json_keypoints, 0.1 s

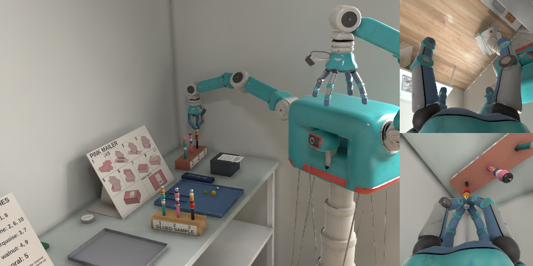R 157 -845 989, -1 0 -100, 68 -73 -1, 7, tips 0 -10 123, 11 0 123, 0 11 123, -10 0 123. L 401 290 1399, 1 0 -100, 25 -97 1, 126, tips 0 73 123, 73 0 123, 0 -73 123, -73 0 123. Base. Camera 1399 1105 1713, -52 -80 -31, -83 55 -4
{"right": {"points": [158.7, -845.5, 1109.4, 147.8, -835.4, 989.6, 166.5, -855.4, 989.3], "thumb": [0.0, -10.1, 122.9], "index": [10.5, 0.0, 123.1], "middle": [0.0, 10.7, 123.1], "ring": [-10.4, 0.0, 122.8]}, "left": {"points": [400.0, 290.3, 1519.0, 419.6, 219.1, 1399.5, 382.8, 360.5, 1398.5], "thumb": [0.0, 72.7, 123.1], "index": [72.8, 0.0, 123.1], "middle": [0.0, -72.8, 123.1], "ring": [-72.8, 0.0, 123.1]}, "base": [0.0, 0.0, 0.000]}

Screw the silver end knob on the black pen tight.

{"right": {"points": [158.8, -845.5, 1109.5, 150.8, -837.9, 989.6, 163.8, -853.1, 989.4], "thumb": [0.0, -2.0, 118.7], "index": [-2.5, 0.0, 116.0], "middle": [0.0, -1.7, 116.1], "ring": [1.7, 0.0, 116.0]}, "left": {"points": [400.3, 290.4, 1518.9, 419.8, 219.1, 1399.4, 383.1, 360.5, 1398.4]}}
